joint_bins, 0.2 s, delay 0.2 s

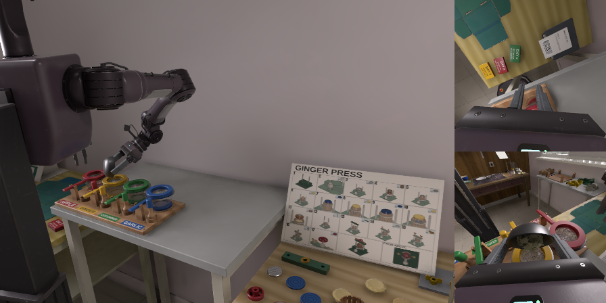R joints 83 20 -119 74 -37 60 25, 406 30 132, -61 62 -49, 71 70 0, 89. L joints 100 42 -124 93 -62 6 3, 502 245 112, 0 0 -100, 68 -74 0, 24. Torso joints 916. Base. Camera -748 -776 636, 91 26 -33, 25 -97 -7

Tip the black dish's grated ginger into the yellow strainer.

114 119 126 100 136 162 124 180 128 128 128 128 128 128 128 55 128 128 128 128
